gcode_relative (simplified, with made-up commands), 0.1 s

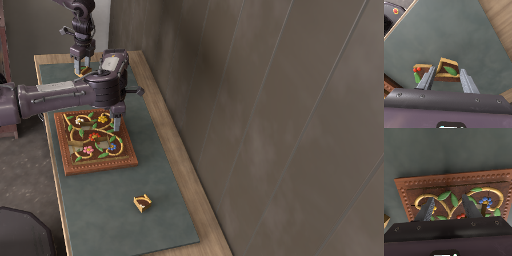R 501 24 80, 1 -1 -100, -5 -100 1, 61. L 455 350 97, 0 0 -100, 75 66 0, 54. Base. Camera 96 -1156 1245, 40 63 -67, 91 -38 18

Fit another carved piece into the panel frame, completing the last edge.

T1 G91 G1 X0.4 Y-28.7 Z0.6 A0.0 B0.5 C0.8 S60.6
T2 G91 G1 X-6.5 Y-23.5 Z0.2 A0.2 B0.0 C-7.9 S44.1
